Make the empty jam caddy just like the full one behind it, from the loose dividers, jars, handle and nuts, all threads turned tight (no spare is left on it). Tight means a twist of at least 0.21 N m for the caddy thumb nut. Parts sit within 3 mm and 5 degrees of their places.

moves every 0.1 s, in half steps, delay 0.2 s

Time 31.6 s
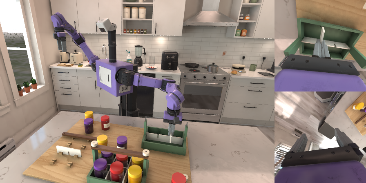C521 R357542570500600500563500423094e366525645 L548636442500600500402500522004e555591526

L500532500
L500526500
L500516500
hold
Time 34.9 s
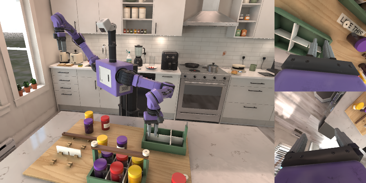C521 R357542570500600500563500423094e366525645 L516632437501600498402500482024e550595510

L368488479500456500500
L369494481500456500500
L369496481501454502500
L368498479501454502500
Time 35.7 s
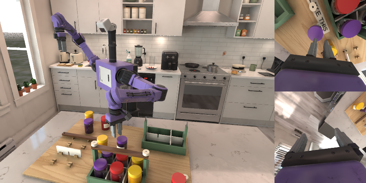C521 R357542570500600500563500423094e365525645 L469629429501600500426501432024e529587482

L367502478499454503500
L368506479499454503500
L368510479499456503500
L373514481499458503500e386482471
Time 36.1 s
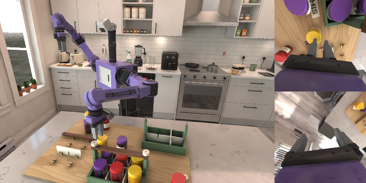C521 R357542570500600500563500423094e365525645 L445630426502600500448501414024e511575472

L394514485499464503500
L420512489499472503500
L447508492499482503500
L468504493499490503500
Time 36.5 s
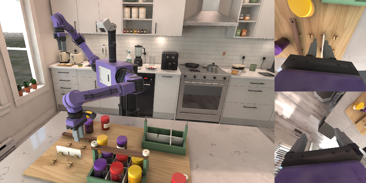C521 R356542570500600500563500423094e365525645 L424632423502600500471501404024e492572468

L484502496499494503500
hold
hold
hold
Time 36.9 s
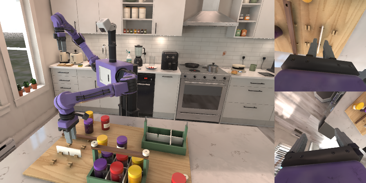C521 R357542570500600500563500423094e365525645 L418632422501600500478500402024e488572467

hold
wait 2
L502526499
L502552499
L502576499
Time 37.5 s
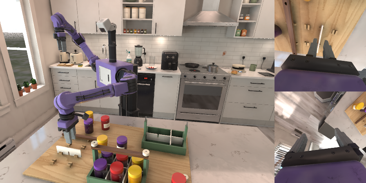C521 R357542571500600500563500423094e365525645 L418633421500600500478500402024e488573467

L499580498
L500568500
L500548500
L501524502
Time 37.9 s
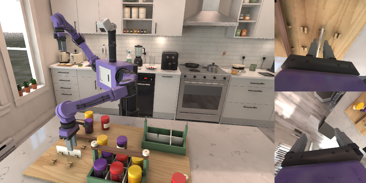C521 R357542570500600500563500423094e365525645 L418647421500600500478500402024e487578467

L501510502
hold
L500500500
L500500500500500500476
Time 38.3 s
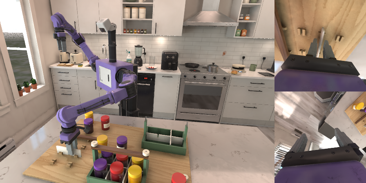C521 R357542571500600500563500423094e365525645 L418650421500600500478500402024e487579466

hold
hold
hold
hold
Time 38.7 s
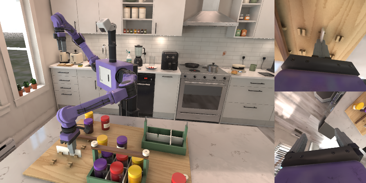C521 R357542570500600500563500423094e365525645 L418650421500600500478500402004e487579466

hold
L500476500
L504452500500502500500
L520426502500508500500
L543416510500516500500
L567414516500528500500
L589418522500536500500
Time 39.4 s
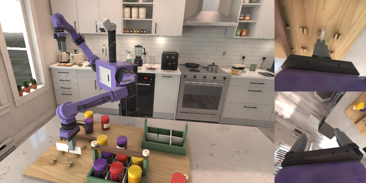C521 R356542570500600500563500423094e365525645 L420641421500600500475500403004e492575467

L604426523502542499500
L609434525502544499500
L612446525501544497500
L612454525501544497500
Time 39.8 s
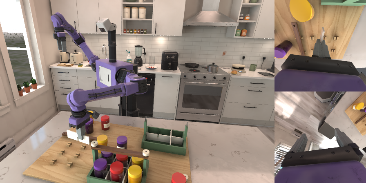C521 R357542570500600500563500423094e365525645 L436627425499600499455499411004e509574471

L615462526501546497500
L615466526502546496500
L615470526502546496500
L615470526501546497500
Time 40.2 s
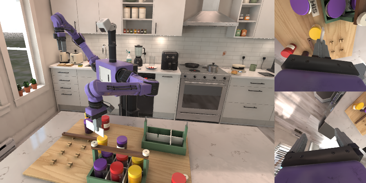C521 R357542570500600500563500423094e365525645 L456619429499600499432499427004e525582479

L614470524502546499500
L615468526502546499500
L615468526501544497500e555498556
L615468526501544497500e560478564
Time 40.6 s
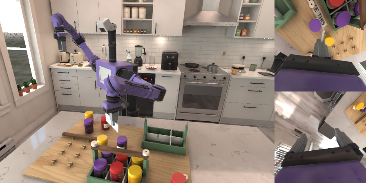C521 R357542570500600500563500423094e365525645 L476613434499600499414499449004e535592487

L616468525501546497500e563460572
L616466525501546497500e557454575
Re499500498 L614470524499546498500e551448579
L606480524499542498500e541458575
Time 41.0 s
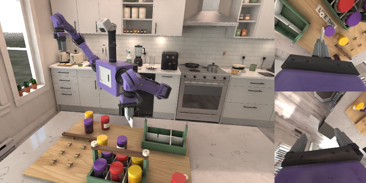C521 R357542570500600500563500423094e366525645 L496608439499600500403499474004e545587500

L593504520499538498500
L577532518500532500500
L568568514502526499500
L563592512502524499500
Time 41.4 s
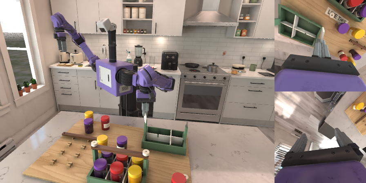C521 R357542571500600500563500423094e365525645 L515606443500600499400500499004e552583512

L561604513500524500500
L556604514500524500500
L544588512500518500500
L530568508499512498500
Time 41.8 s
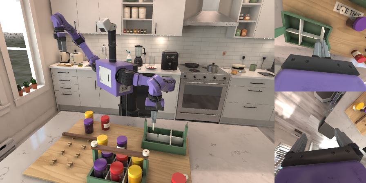C521 R357542570500600500563500423094e365525645 L526622445500600500401500515004e555590522

L514546504
L505530501
L500516500
hold
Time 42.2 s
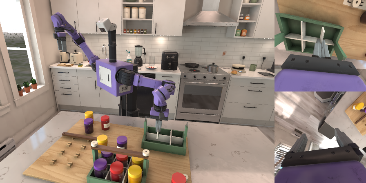C521 R357542570500600500563500423094e365525645 L531634446500600500402500522004e555595525

hold
hold
hold
hold
hold
